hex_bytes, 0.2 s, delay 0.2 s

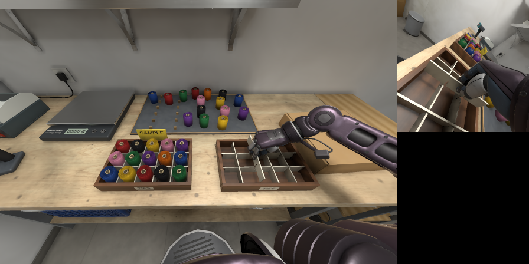R 197 387 251, -14 99 5, -99 -14 2, 0, tips 12 34 103, 20 43 106, 5 44 104, -9 36 47, -19 35 43. Base. Camera 461, 0 73 68, 100 0 0

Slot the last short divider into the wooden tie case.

7F47F78347FE84880AFFF800800800800800800800800800800800800800800800800800800
